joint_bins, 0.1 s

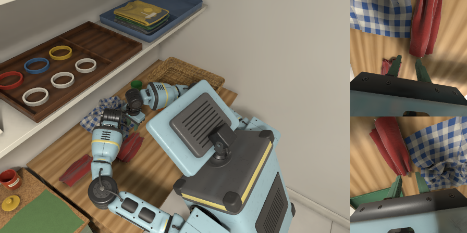R joints 131 14 -86 71 89 -94 -32, 623 -60 915, 13 1 -99, 99 -1 13, 37. L joints 130 16 -84 73 86 -95 -33, 623 76 915, 14 0 -99, -99 1 -14, 38. Torso joints 299. Base. Camera 54 502 1867, 33 -58 -74, -82 -56 7

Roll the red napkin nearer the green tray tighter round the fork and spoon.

126 130 128 136 128 127 134 85 125 131 128 137 129 127 135 87 128 128 128 128
